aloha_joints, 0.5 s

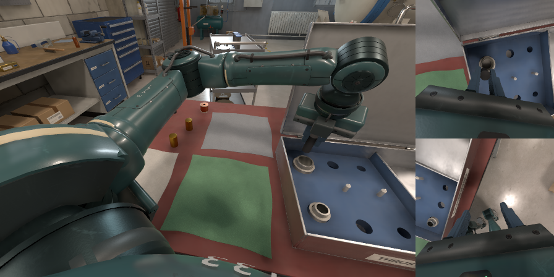R joints 133 64 -111 129 -75 91 -98, 359 -257 170, 17 -6 -98, -35 -94 -1, 68. L joints 95 27 -82 100 76 -97 79, 508 88 141, 35 7 -93, 15 -99 -1, 19. Torso joints 278. Base. Head 43 40. Camera 91 58 416, 56 52 -64, 68 -73 0
[1.662, 0.471, -1.423, 1.744, 1.319, -1.698, 1.384, 0.17, 2.313, 1.124, -1.937, 2.250, -1.316, 1.595, -1.709, 0.62, 0.278, 0.000, 0.000, 0.000, 0.751, 0.699]

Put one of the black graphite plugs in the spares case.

[1.657, 0.127, -1.446, 1.249, 1.253, -1.624, 1.242, 0.13, 2.313, 1.125, -1.937, 2.250, -1.316, 1.594, -1.710, 0.62, 0.278, 0.000, 0.000, 0.000, 0.750, 0.699]
